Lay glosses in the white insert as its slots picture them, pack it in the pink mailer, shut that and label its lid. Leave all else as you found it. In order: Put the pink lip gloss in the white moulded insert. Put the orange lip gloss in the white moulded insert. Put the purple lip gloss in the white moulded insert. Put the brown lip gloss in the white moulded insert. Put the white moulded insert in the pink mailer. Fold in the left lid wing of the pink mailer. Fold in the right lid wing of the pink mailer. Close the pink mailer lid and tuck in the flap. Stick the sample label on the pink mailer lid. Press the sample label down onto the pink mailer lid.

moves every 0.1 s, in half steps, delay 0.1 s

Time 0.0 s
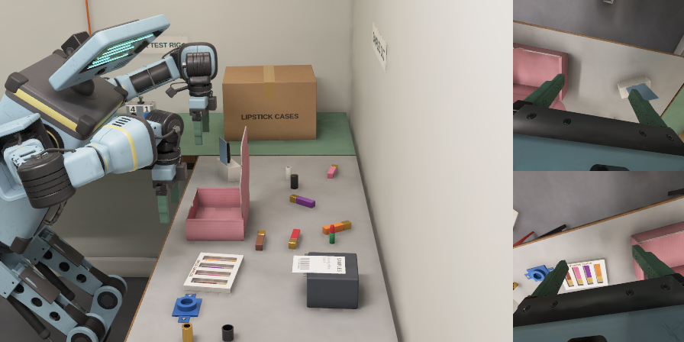C521 R444678635500600499511501599110e390634582 L457663737501600500510500599110e442622812

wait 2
L499500498498498501500
L495502496498496504500
L491502494496492505500
L489502491496490508500
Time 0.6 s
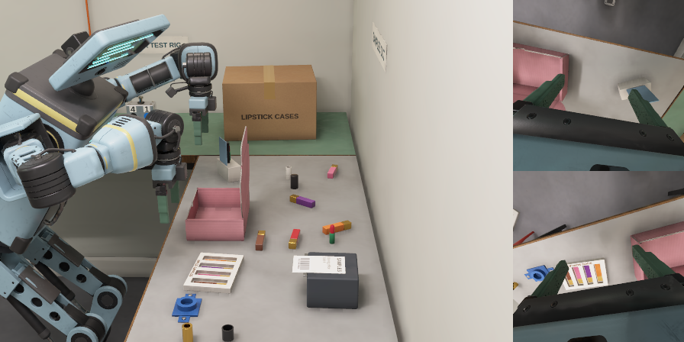C521 R444678635500600499511501599110e390634582 L456663737499600498507502600110e442623812

L486500490493488510500e498498504
L482500486490484514500e498498504
L478500483490480514500e497500507
L476500483491478519500e499504506
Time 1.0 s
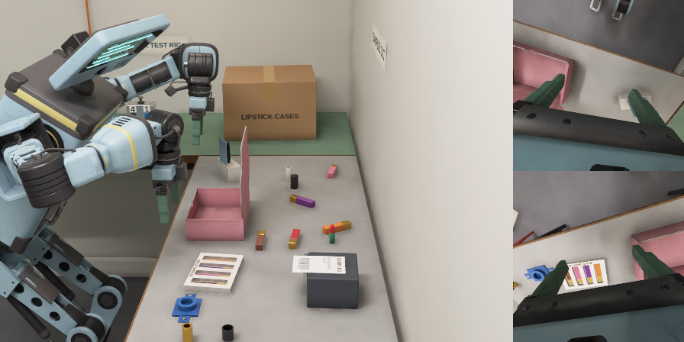C521 R444678635500600499511501599110e390634582 L453664734490599491495508600110e442623812

L473498480489474523500e499504506
L473494475489470525500e499504506
L469492473488468528500e499504506
L468488472489466530500e499506508
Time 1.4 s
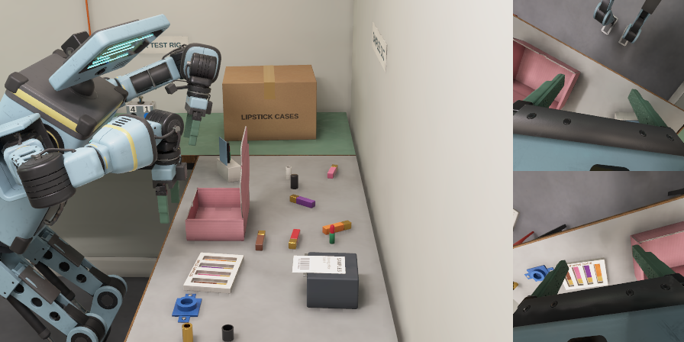C521 R444678635500600499511501599110e390634582 L446663729475595479472513595110e442623813

L466482470490462534500e497502507
L470478468491458539500e497502507
L471472466492456545500e499506508
L473466465493454549500e499508508
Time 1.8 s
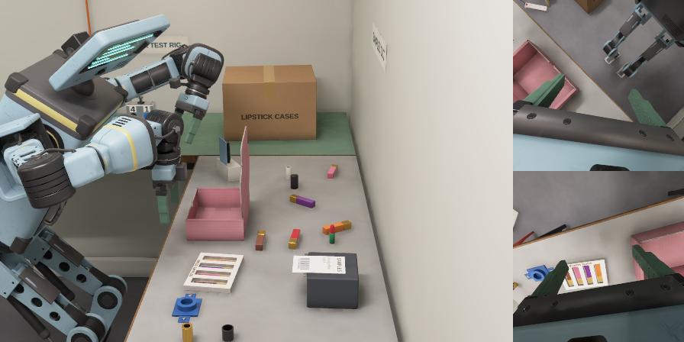C521 R444677635500600499511501599110e390634582 L440658722459583463442507581110e441624815

L476460463495452552500e499508508
L481454462496450557500e497504510
L488450462498450560500
L495444462500450566500
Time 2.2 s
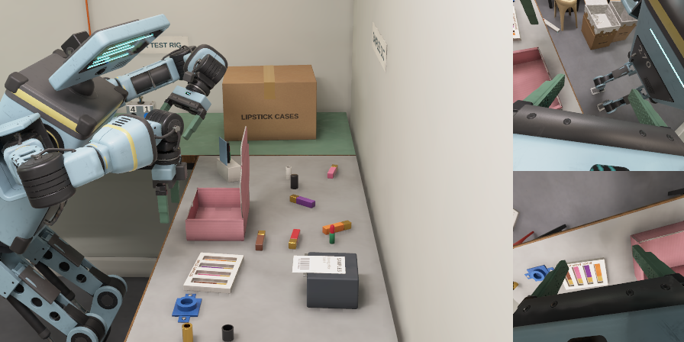C521 R444677635500600499511501599110e390634582 L435648714446562443419479555110e441625817

L503440463502450572500e499510508
L513436466504450578500e495506513
L525434470508450583500e495506513
L537434473508452587500e496510512
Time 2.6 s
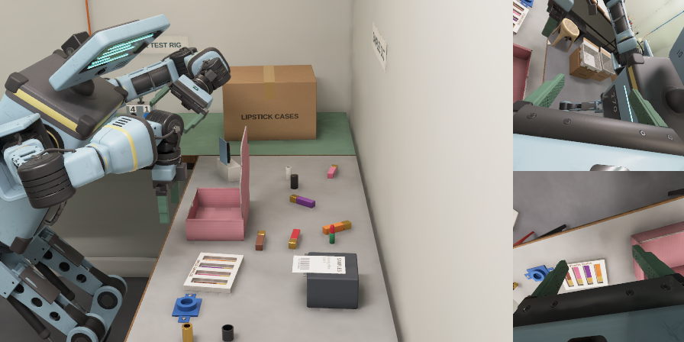C521 R444678635500600499511501599110e390634582 L438635706444531423430432524110e440627819

L550436477509454592500e496510512
L562438480508458597500e497508510
L571442486506460601500e495504511
L581452494507462606500
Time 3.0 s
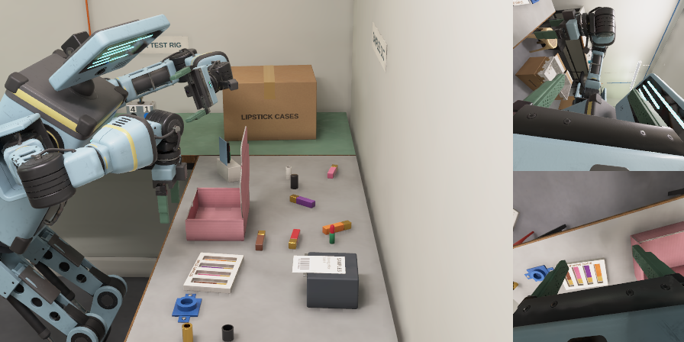C521 R444678635500600499511501599110e390634582 L451621702461500408489401505110e439628821

L592460501504466610500
L598472506501468612500
L603486513501470615500
L606498521497474617500
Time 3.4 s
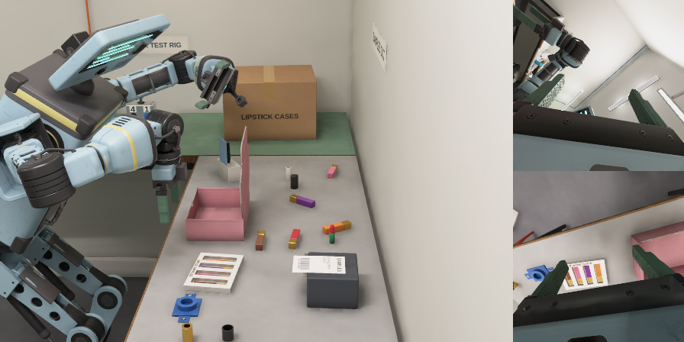C521 R444678635500600499511501599110e390634582 L471615703492482402565425509110e438630824

L607510527493474618500
L605526533489476619500
L598540538484476619500
L592552543483476620500
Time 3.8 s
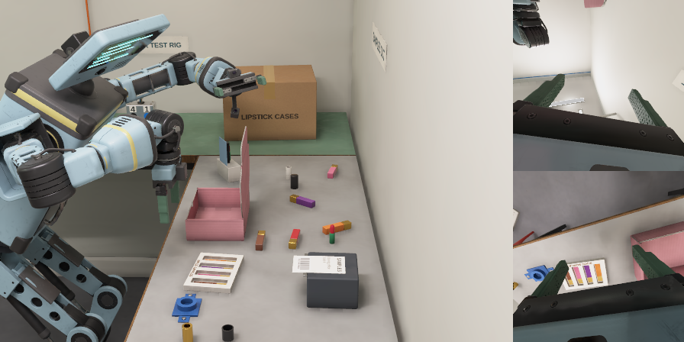C521 R444678635500600499511501599110e390634582 L494620710527482405596504527110e437632827

L581564545480476620500
L571572548476474618500
L560582546475474616500
L547586545476472615500
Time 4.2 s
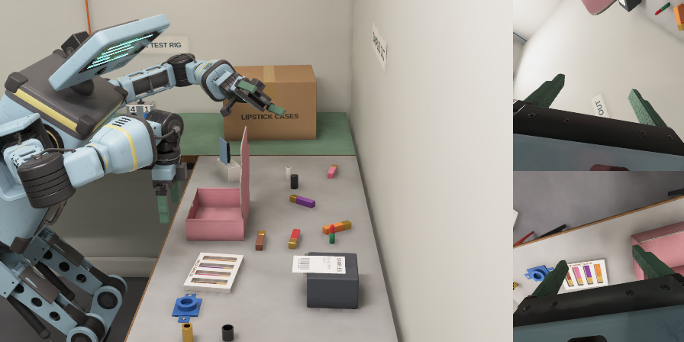C521 R444678635500600499511501599110e390634582 L509635720551503414550580533110e435633829

L533588543481468612500e496500505
L518588539491468602500e498498501
L504572534500470586500
L493560525507474571500
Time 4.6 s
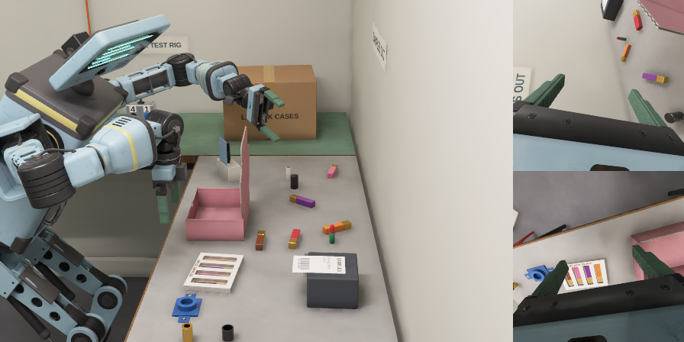C521 R444678635500600499511501599110e390634582 L514653729555537425474593527110e435633829

L486548522515478558500
L485540523519480550500e509484481
L485532523521482544500e509488481
L485524523522484538500e509486479
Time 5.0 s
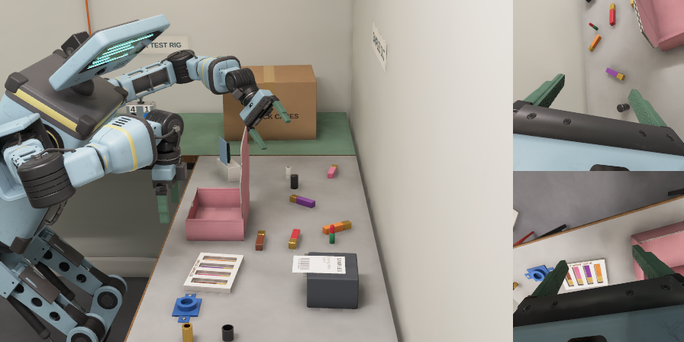C521 R444677635500600499511501599110e390633582 L511662734545565439437572530110e437629826

L486516522523486533500e510480473
L488506521525488529500e511480470
L489502523527490525500e513482466
L488496521525492521500e511480467
